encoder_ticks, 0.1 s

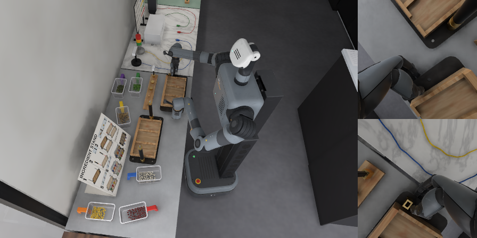R joints -12 47 18 69 62 -83 69, 314 -610 40, 17 75 -64, -14 -63 -76, 20, tips 17 29 124, 25 65 125, 6 65 124, -13 40 67. L joints 31 -2 -77 81 33 -76 161, 327 -242 37, -17 -74 -65, -14 -63 76, 20, tips 17 -29 124, 25 -65 125, 6 -65 125, -13 -40 67. Torso joints 791. Base. Camera 488 742 1462, -10 -54 -84, -99 12 5
1915,2588,2254,2834,2757,1105,2838,20,17,29,124,25,65,125,6,65,124,-13,40,67,2397,2023,1167,2969,2419,1185,3881,20,17,-29,124,25,-65,125,6,-65,125,-13,-40,67,791,0,0,2048

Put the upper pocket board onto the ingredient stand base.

1912,2584,2253,2841,2755,1106,2843,20,16,28,123,25,65,124,6,65,124,-13,40,66,2407,2018,1157,2962,2427,1192,3890,20,17,-28,124,25,-65,125,6,-65,125,-13,-40,67,791,0,0,2048
